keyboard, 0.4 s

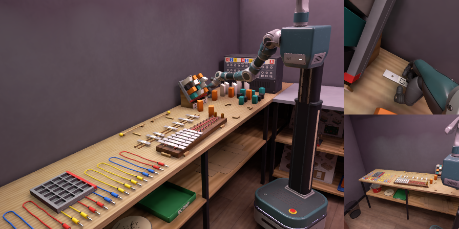R 246 670 2217, -14 97 -18, -78 0 63, 18, tips 17 24 106, 17 70 108, 6 43 74, -10 40 66, -22 39 60. Base. Camera 670, -2 34 94, 100 6 0

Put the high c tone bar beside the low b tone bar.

> f1 x2 thumb 0 3 0 index 1 -2 0
